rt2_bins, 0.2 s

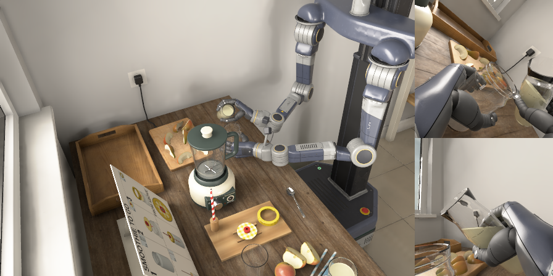R 538 -181 123, 92 -31 -25, 0 -63 78, 30, tips 16 22 123, 21 67 124, 3 67 125, -12 73 121, -27 84 110. L 541 -89 64, -5 -99 -14, -100 6 -1, 57, tips 15 -11 124, 21 -84 125, 4 -83 125, -13 -87 122, -27 -95 107. Base. Camera 1087 993 1067, -29 -71 -64, -90 43 -7

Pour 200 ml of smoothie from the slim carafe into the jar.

0 128 129 128 123 130 128 214 128 128 128 128 128 128 128 128 128 128 128 128 128 128 128 128 128 128 128 128 128 142 128 128 128 128 128 128 128 128 128 128 128 128 128 128 128 128 128 128
